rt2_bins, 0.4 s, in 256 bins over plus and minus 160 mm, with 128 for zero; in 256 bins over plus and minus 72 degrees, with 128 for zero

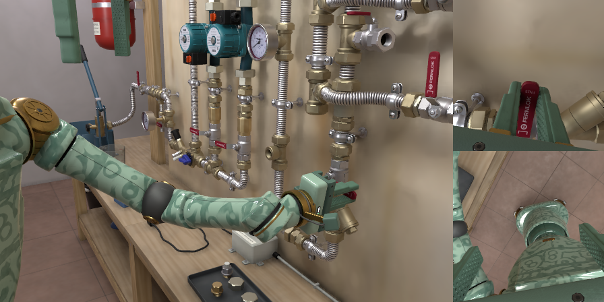R 409 40 659, 0 0 -100, 0 -100 0, 110. L 749 370 364, 71 71 1, -11 13 -99, 18. Camera 697 -436 687, -24 93 -29, 97 25 0

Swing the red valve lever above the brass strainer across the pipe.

0 128 128 128 128 128 128 0 128 128 128 128 127 128 157
